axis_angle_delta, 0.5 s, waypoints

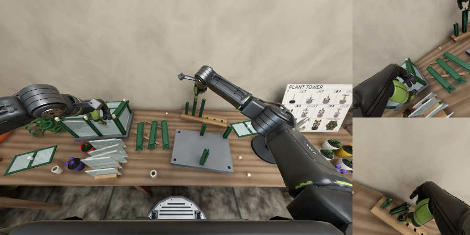R 667 -121 194, 0 1 -100, 98 -20 0, 25, tips 15 19 124, 15 74 126, 6 44 74, -10 40 66, -22 39 60. L 421 302 264, 0 0 -100, -100 0 0, 12, tips 15 -33 124, 24 -61 125, 6 -60 125, -10 -40 66, -21 -39 59. Base. Head 0 49. Camera 102 2 648, 66 0 -75, 0 -100 0

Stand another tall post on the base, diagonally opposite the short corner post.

right position: 0.1 0.0 -2.7; rotation: -0.65 0.76 0.01 0.1; gripper: 2.5; thumb: 0.0 0.0 0.0; middle: 0.0 0.0 0.0; ring: 0.0 0.0 0.0; little: 0.0 0.0 0.0
left position: 0.0 0.0 0.0; rotation: 0.76 -0.65 -0.01 0.1; gripper: 1.2; thumb: 0.0 0.0 0.0; index: 0.0 0.0 0.0; middle: 0.1 0.0 0.0; ring: 0.0 0.0 0.0; little: 0.0 0.0 0.1
base: 0.0 0.0 0.0
